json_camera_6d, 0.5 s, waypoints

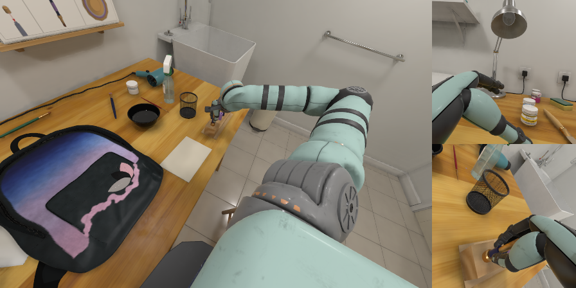R -8 -107 666, -18 63 75, -20 -77 60, 5, tips 12 31 104, 20 49 105, 5 48 105. L -523 444 51, -37 -42 83, 82 28 50, 81, tips 13 10 103, 18 -89 104, 3 -89 105. Base. Head -55 43. Camera 531, 18 -63 -76
{"right": {"position": [-0.008, -0.107, 0.666], "rotation": [-0.962, 0.040, -0.269, -0.201, -0.772, 0.603], "gripper": 0.005, "thumb": [0.012, 0.031, 0.104], "index": [0.020, 0.049, 0.105], "middle": [0.005, 0.048, 0.105]}, "left": {"position": [-0.523, 0.444, 0.051], "rotation": [0.441, -0.865, -0.239, 0.817, 0.278, 0.505], "gripper": 0.081, "thumb": [0.013, 0.010, 0.103], "index": [0.018, -0.089, 0.104], "middle": [0.003, -0.089, 0.105]}, "base": [0.000, 0.000, 0.000], "head": [-0.960, 0.749]}

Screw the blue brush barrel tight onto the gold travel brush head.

{"right": {"position": [-0.009, -0.106, 0.669], "rotation": [-0.963, -0.271, -0.001, 0.205, -0.730, 0.652], "gripper": 0.000, "thumb": [0.016, 0.048, 0.097], "index": [0.018, 0.039, 0.102], "middle": [0.005, 0.040, 0.102]}, "left": {"position": [-0.524, 0.444, 0.051], "rotation": [0.441, -0.865, -0.238, 0.818, 0.278, 0.504], "gripper": 0.081, "thumb": [0.013, 0.010, 0.103], "index": [0.018, -0.089, 0.104], "middle": [0.003, -0.089, 0.105]}, "base": [0.000, 0.000, 0.000], "head": [-0.959, 0.748]}
